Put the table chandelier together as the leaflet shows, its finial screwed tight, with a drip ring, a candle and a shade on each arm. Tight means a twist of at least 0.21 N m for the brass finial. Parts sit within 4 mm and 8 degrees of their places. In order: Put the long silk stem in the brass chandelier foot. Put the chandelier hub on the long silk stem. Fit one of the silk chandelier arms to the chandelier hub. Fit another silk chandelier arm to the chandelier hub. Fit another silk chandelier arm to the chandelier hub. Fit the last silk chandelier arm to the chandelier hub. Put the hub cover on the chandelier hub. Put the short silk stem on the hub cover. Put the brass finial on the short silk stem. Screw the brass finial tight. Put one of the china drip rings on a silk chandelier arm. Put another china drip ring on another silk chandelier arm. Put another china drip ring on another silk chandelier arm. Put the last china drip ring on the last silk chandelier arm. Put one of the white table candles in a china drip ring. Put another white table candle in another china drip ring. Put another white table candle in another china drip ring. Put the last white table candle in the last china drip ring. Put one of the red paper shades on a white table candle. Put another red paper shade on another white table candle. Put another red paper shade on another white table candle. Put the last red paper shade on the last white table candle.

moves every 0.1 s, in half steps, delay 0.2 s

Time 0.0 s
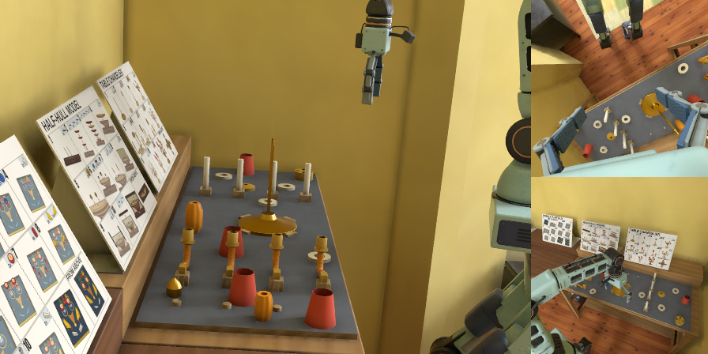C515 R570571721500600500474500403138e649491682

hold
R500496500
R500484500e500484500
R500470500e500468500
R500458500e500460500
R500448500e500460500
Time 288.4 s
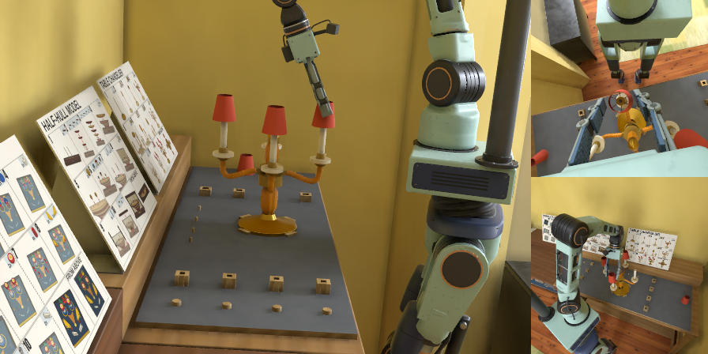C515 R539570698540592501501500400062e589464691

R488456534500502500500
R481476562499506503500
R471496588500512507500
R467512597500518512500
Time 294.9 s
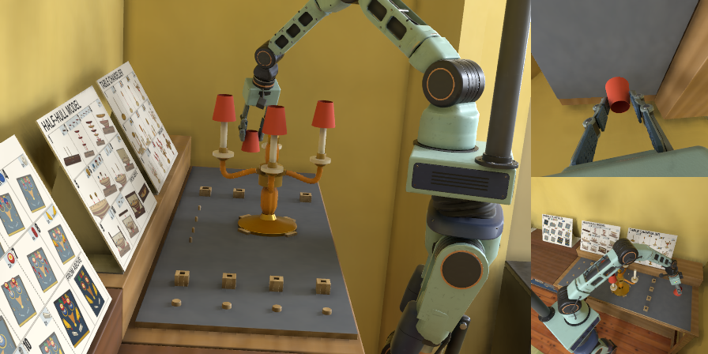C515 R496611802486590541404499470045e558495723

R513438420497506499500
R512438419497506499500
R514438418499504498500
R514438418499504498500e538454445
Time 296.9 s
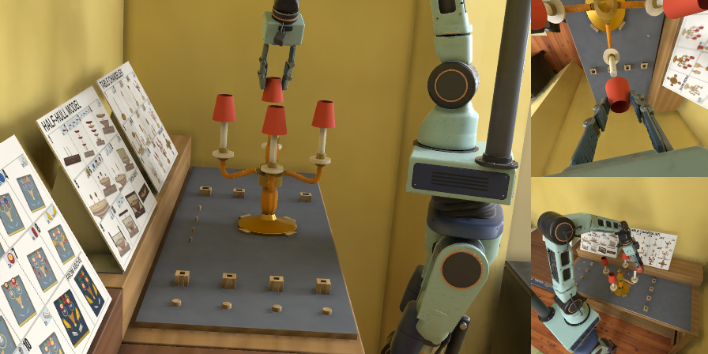C515 R508564734492591541402500481045e590463681

R500504493485500498500
R501504490479500497500
R503504486473500496500
R502504489476500496500
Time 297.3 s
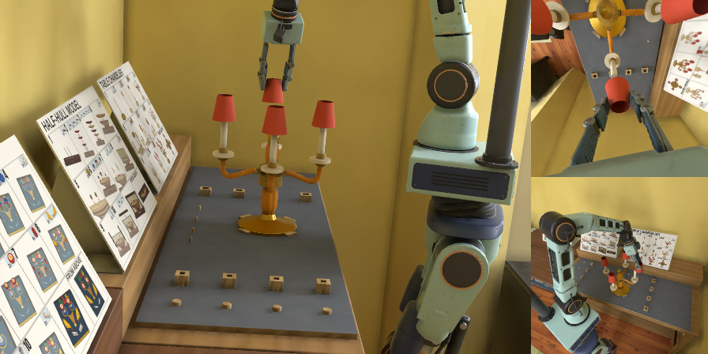C515 R509565732494595532402500481045e589463683

R500504493482500497500
R500506493489500498500
R501508497
R500508500
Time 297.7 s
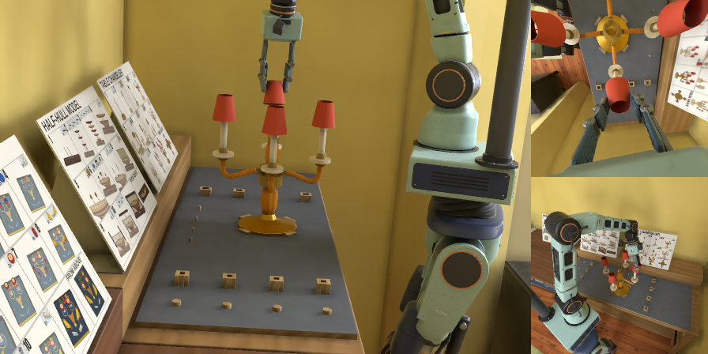C515 R509566731496598518402500481045e586464685

R500508500
R501506497
R502502492503500501500
R503502486514500503500
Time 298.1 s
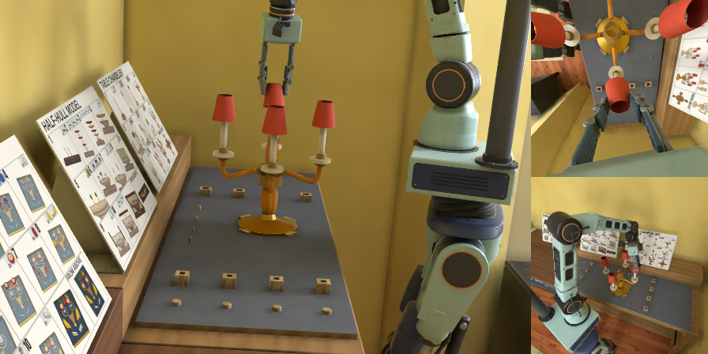C515 R509567730497598518402500481045e586464685

R503504486527500504500
R502504485531500504500
R501504487529500505500
R500502493517500504500
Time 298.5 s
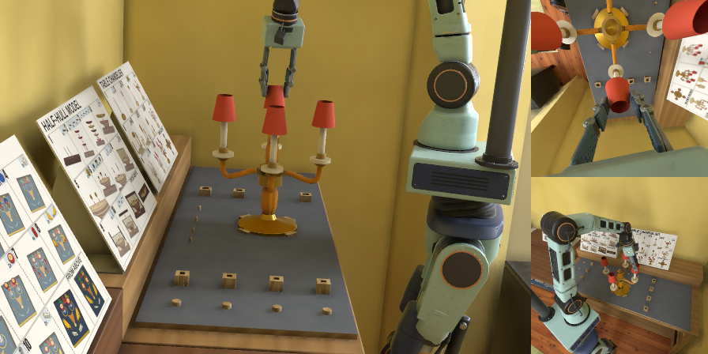C515 R510568727494594533402500481045e589463681

R501502497506500501500
hold
hold
R500506500
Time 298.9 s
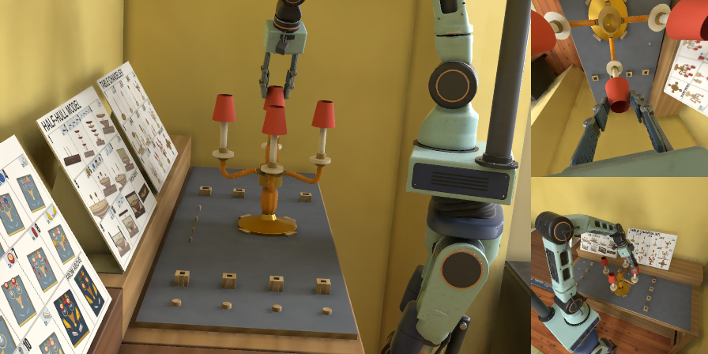C515 R510569726492591541402500481045e590463680

R499512503
R499516503
R501516502
R500510500
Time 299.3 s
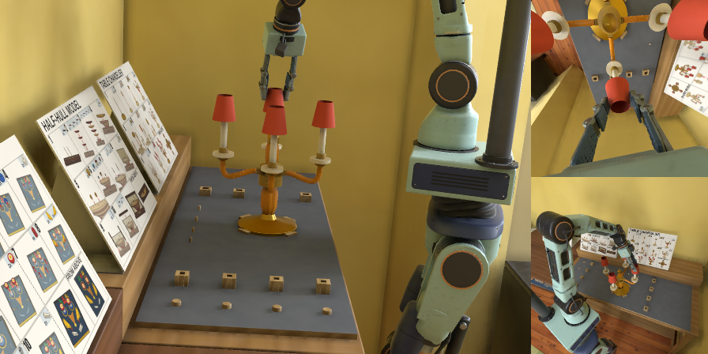C515 R510571727492591541402500482045e589463680

hold
hold
hold
R500506500500500500517
hold
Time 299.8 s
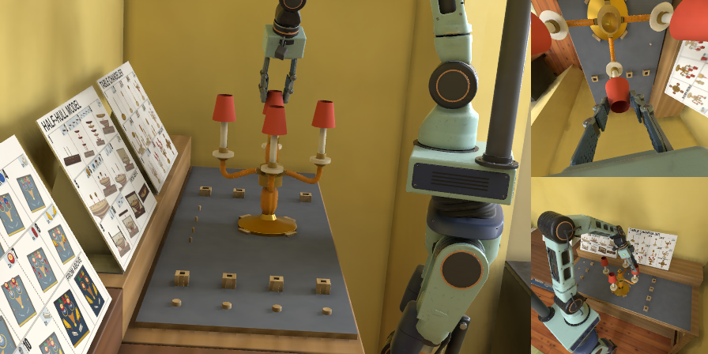C515 R510571727492591541402500482045e588463680

hold
hold
hold
R500498500
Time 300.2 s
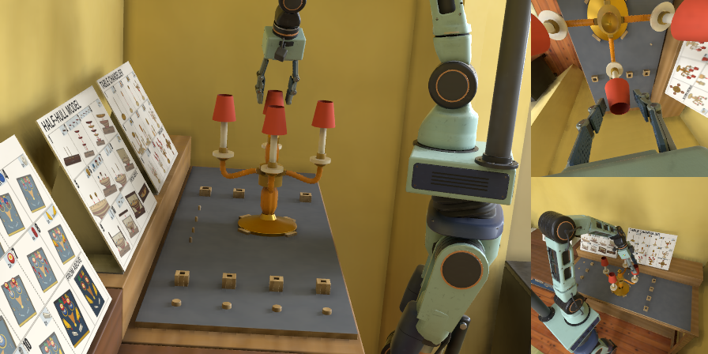C515 R510572727492591541402500482062e588463680

hold
hold
hold
R500486500
R500470500
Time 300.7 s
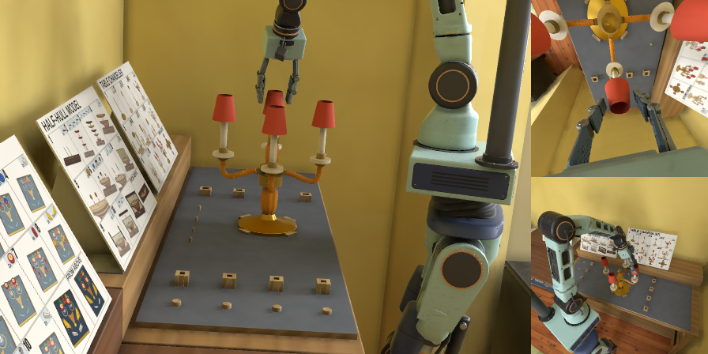C515 R510572727492591541402500482062e588463680

R501452502
R503440508497500499500
R509432530492500498500
R517432556486500497500
